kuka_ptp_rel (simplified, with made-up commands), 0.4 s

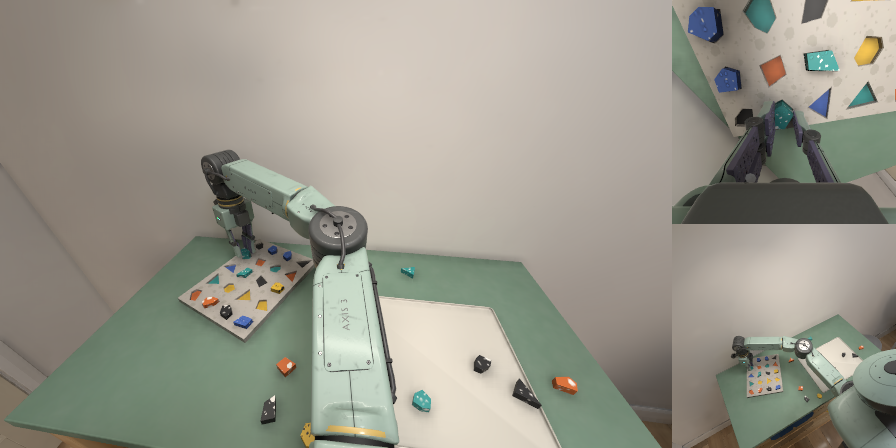R joints -1 103 -90 60 -79 97 5, 774 342 47, 0 0 -100, -84 55 0, 23. Torso joints 581. Base. Camera 245 10 492, 84 10 -54, 11 -99 0

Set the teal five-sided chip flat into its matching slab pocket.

PTP_REL {A1 0.18, A2 -0.57, A3 -0.29, A4 0.54, A5 -0.30, A6 -0.63, A7 0.25}
GRIP(17.1)
